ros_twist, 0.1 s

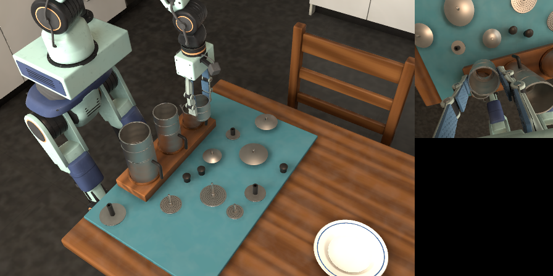R 405 101 179, 1 0 -100, 0 -100 0, 55. Base. Camera 1032 -655 1090, -43 53 -74, 82 57 -7

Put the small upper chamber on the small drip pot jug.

twist: {linear: {x: -0.127, y: 0.066, z: 0.028}, angular: {x: -0.04, y: 0.01, z: 0.00}}
gripper: {position: 0.046}
cmd_vel: {linear: {x: 0.000, y: 0.000}, angular: {z: 0.00}}
